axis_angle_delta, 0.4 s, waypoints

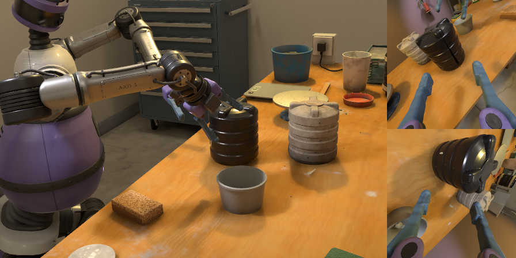R 449 -510 152, 60 25 -76, 74 18 65, 84. L 447 -261 103, 27 -89 -37, -96 -20 -21, 84. Camera 79 -1527 577, 25 89 -38, 95 -30 -6

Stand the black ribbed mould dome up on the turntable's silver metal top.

right position: 1.9 -2.3 -3.7; rotation: 0.46 -0.28 -0.84 14.9
left position: 0.3 -4.2 -1.0; rotation: -0.59 0.33 0.73 20.8
